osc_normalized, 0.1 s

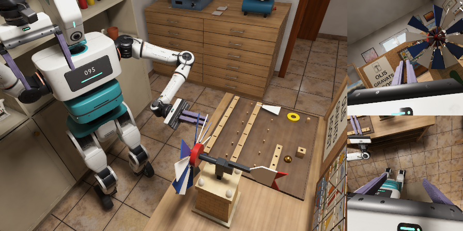R 331 -172 516, 0 0 -100, 0 -100 0, 128. L 618 210 241, 96 15 25, 24 -89 -38, 9. Base. Camera 1048 -259 888, -58 44 -69, 66 75 -8

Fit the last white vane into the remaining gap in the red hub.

[0.000, 0.000, 0.000, 0.000, 0.000, 0.000, -1.00, -0.005, 0.175, -0.052, -0.059, 0.090, 0.020, 0.85, 0.000, 0.000, 0.000]
